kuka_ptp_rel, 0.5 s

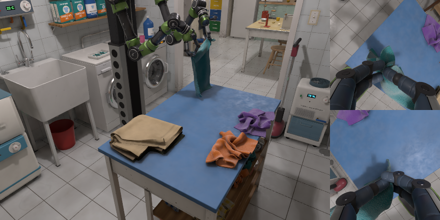R joints -10 11 123 24 -87 140, 568 -96 1175, 31 0 -95, -55 -81 -18, 0, tips 0 -2 139, 12 2 142, -12 11 145. L joints -9 17 127 24 -94 144, 568 105 1228, 32 0 -95, 59 -79 20, 0, tips 0 5 140, 12 -9 144, -12 -9 144. Torso joints 780. Base. Camera 1268 -1390 1638, -51 70 -51, 82 57 -3

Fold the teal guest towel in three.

R: PTP_REL {A1 -0.71, A2 -6.92, A3 2.12, A4 -0.17, A5 2.48, A6 -0.20}
L: PTP_REL {A1 -0.76, A2 -7.40, A3 2.95, A4 -0.29, A5 2.20, A6 -0.10}
